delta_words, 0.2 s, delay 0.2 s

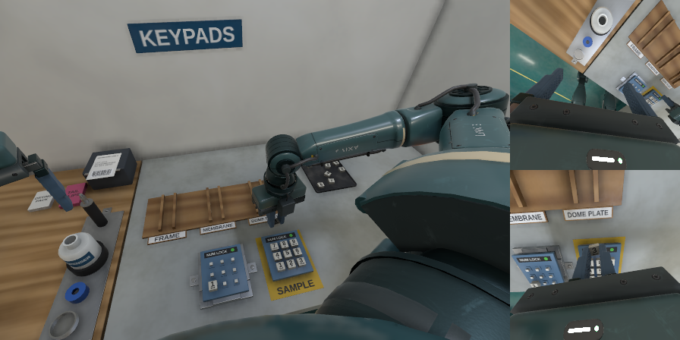R 52 473 338, 0 100 1, 92 0 38, 17. L -338 269 188, 0 100 0, 78 0 62, 110. Base. Head -39 42. Camera 542, 0 67 74, 100 0 0

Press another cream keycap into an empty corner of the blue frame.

R left 71 down 4 near 100 cw 7 close 8 L right 0 B500500500
